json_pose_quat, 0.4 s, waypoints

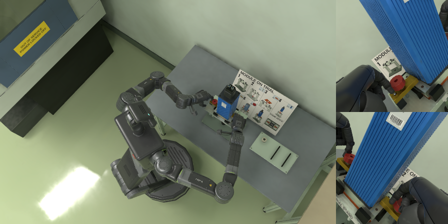R 521 -164 256, 17 32 -93, 72 61 34, 28, tips 15 15 124, 17 73 125, 6 43 74, -10 41 66, -22 39 59. L 462 24 254, 34 -13 -93, -94 0 -35, 27, tips 15 -15 124, 15 -70 125, 6 -44 74, -10 -41 66, -21 -39 60. Base. Camera -1 -596 2026, 11 37 -92, 85 -52 -10
{"right": {"position": [0.521, -0.164, 0.256], "rotation": [0.012, 0.405, 0.896, 0.183], "gripper": 0.028, "thumb": [0.015, 0.015, 0.124], "index": [0.017, 0.073, 0.125], "middle": [0.006, 0.043, 0.074], "ring": [-0.010, 0.041, 0.066], "little": [-0.022, 0.039, 0.059]}, "left": {"position": [0.462, 0.024, 0.254], "rotation": [0.077, -0.687, 0.703, -0.170], "gripper": 0.027, "thumb": [0.015, -0.015, 0.124], "index": [0.015, -0.070, 0.125], "middle": [0.006, -0.044, 0.074], "ring": [-0.010, -0.041, 0.066], "little": [-0.021, -0.039, 0.060]}, "base": [0.000, 0.000, 0.000]}

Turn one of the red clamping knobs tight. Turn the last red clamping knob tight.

{"right": {"position": [0.546, -0.182, 0.253], "rotation": [0.010, 0.407, 0.895, 0.183], "gripper": 0.033, "index": [0.014, 0.084, 0.125], "middle": [0.006, 0.043, 0.073], "little": [-0.021, 0.039, 0.059]}, "left": {"position": [0.474, -0.004, 0.253], "rotation": [0.075, -0.685, 0.705, -0.170], "gripper": 0.034, "thumb": [0.016, -0.015, 0.124], "index": [0.015, -0.085, 0.126], "middle": [0.006, -0.043, 0.074], "little": [-0.021, -0.039, 0.059]}, "base": [0.001, 0.000, -0.002]}
